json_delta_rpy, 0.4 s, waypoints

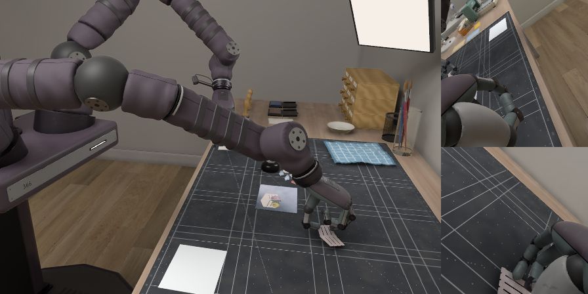R 825 46 12, 0 0 -100, 96 28 0, 8, tips 16 24 122, 16 59 122, 7 35 77, -9 32 68, -22 32 61. L 443 393 75, 0 0 -100, -34 94 0, 0, tips 33 -82 98, 22 -121 137, 5 -32 67, -9 -30 61, -22 -31 56. Camera 828 -732 509, -29 88 -37, 95 32 2

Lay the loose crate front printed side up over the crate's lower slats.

{"right": {"position": {"x": -40.1, "y": 34.9, "z": 15.1}, "rotation": {"roll": -0.1, "pitch": 0.0, "yaw": -6.4}, "thumb": {"thumb_x": -0.1, "thumb_y": 0.0, "thumb_z": 0.0}, "index": {"index_x": -0.1, "index_y": -0.4, "index_z": -0.1}, "middle": {"middle_x": 0.0, "middle_y": 0.1, "middle_z": 0.6}, "ring": {"ring_x": 0.0, "ring_y": 0.0, "ring_z": -0.1}, "little": {"little_x": 0.0, "little_y": 0.0, "little_z": 0.5}}, "left": {"position": {"x": -0.1, "y": 0.1, "z": 0.0}, "thumb": {"thumb_x": 0.1, "thumb_y": -0.1, "thumb_z": 0.0}, "middle": {"middle_x": 0.0, "middle_y": 0.0, "middle_z": -0.1}, "little": {"little_x": 0.0, "little_y": -0.1, "little_z": 0.0}}}
